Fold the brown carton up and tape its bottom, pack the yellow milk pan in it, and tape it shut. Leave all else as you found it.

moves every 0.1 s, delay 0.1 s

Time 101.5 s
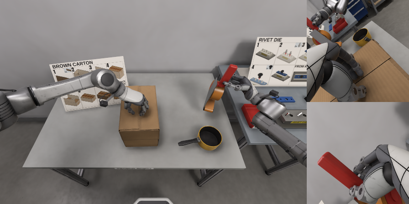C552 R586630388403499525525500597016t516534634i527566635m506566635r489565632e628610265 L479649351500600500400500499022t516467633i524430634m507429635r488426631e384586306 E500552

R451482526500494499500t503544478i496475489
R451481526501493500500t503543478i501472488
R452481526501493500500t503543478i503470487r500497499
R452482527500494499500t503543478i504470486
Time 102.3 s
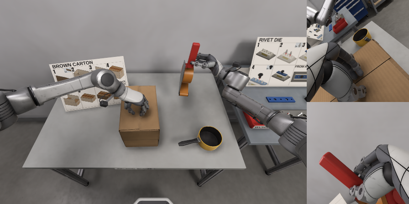C552 R546616410400499506506499600016t516534634i527566635m507566634r489565632e612604295 L480649350501600500400501499022t516467633i524430634m507429635r488426631e385586306 E500552

R451482526501494499500t502544478i493481492r500492497
R452482526500494499500t503545477m499490496
R451483523500495499500t503545477i496477490
R450486518500496500500t503544477
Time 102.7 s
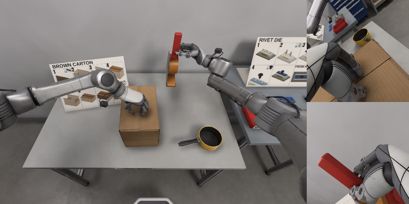C552 R526609421400500496496499600016t516534634i526566636m506566634r488565631e596598311 L480649350501600500400501499022t516467633i524430634m507429635r488426631e385586306 E500552

R449492509499498500500t502544477
R449496503498499499500t503544477
R449499499498500499500t503544477
R450500497498500500500t503544478
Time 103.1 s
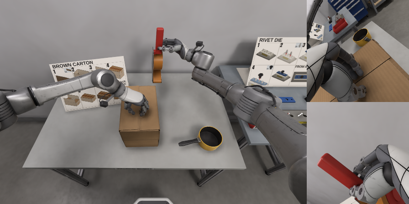C552 R505607425400500492492501600016t516534634i527566636m506566635r489565631e580595319 L480649350501600500400501499022t516467633i524430634m507429635r488426631e385586306 E500552

R453503497497501500500t503544478
R459505498496501500500t503544478
R469509500496500499500t503544477
R477513502495500499500t503544477
